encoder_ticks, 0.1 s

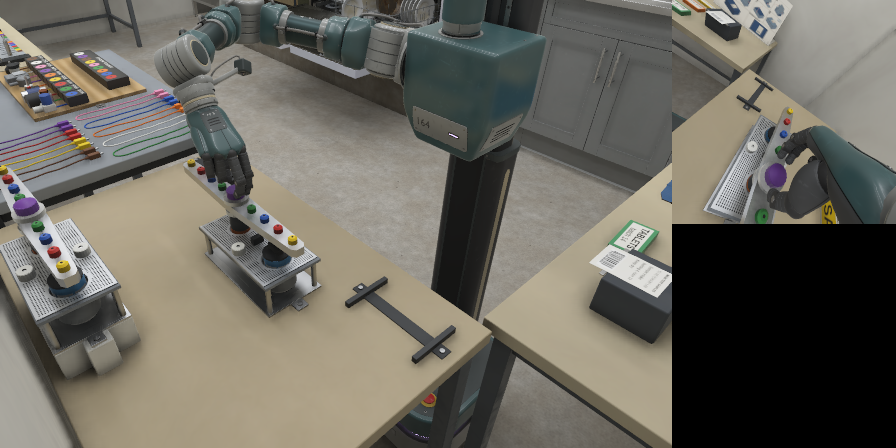R joints 105 61 -99 105 124 -65 -46, 477 -145 975, -1 0 -100, 10 100 -1, 42, tips 15 18 124, 23 75 126, 6 76 126, -10 40 66, -22 40 59. Torso joints 616. Base. Camera 834 558 1458, -52 -61 -60, -76 65 -1
3242,2740,916,3243,3456,1308,1524,42,15,18,124,23,75,126,6,76,126,-10,40,66,-22,40,59,616,0,0,2048

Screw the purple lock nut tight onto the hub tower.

3187,2648,968,3112,3550,1109,1205,42,15,19,124,23,75,126,6,76,126,-10,40,65,-21,40,59,616,0,0,2048
